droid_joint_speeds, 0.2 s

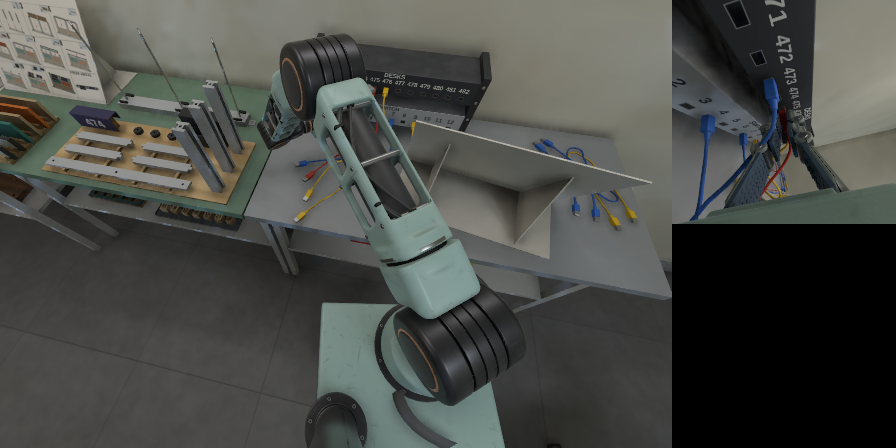R joints -28 65 6 80 -96 93 54, 667 72 922, 55 -83 0, -1 0 100, 11. Torso joints 288. Base. Camera -15 137 1406, 49 1 -87, 3 -100 0

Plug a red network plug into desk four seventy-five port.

[0.02, 0.04, -0.02, -0.10, -0.01, -0.04, -0.06, 1.00, 0.000, 0.000, 0.000, 0.00]
